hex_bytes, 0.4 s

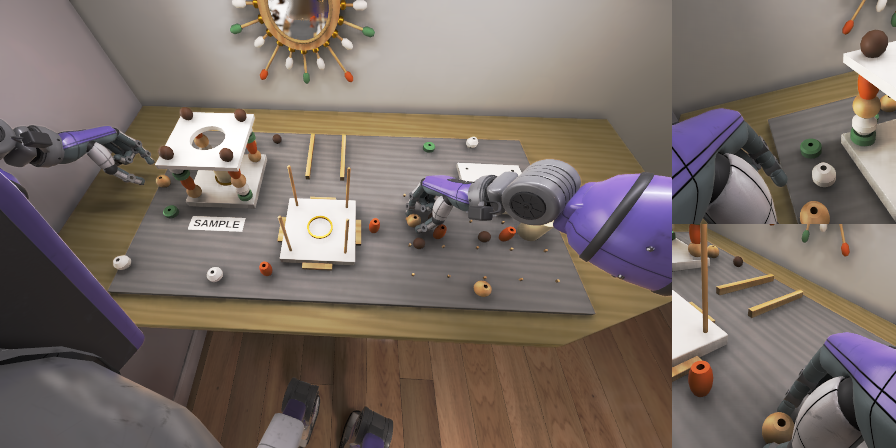R 162 463 291, -31 94 -11, -35 0 94, 14, tips 15 26 125, 15 67 126, 6 43 74, -10 40 66. L -413 431 396, 41 91 0, 0 0 -100, 26, tips 15 -19 124, 15 -75 125, 6 -44 74, -10 -40 66. Base. Head 20 59. Camera 493, 0 86 52, 100 0 0

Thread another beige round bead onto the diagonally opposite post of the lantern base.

8258057BC800800800FFF80B8DD7CD81A76D7CD8017FF7D780A8007E0800800800800800800BB9800800800800800800800800800800800800800800800800800
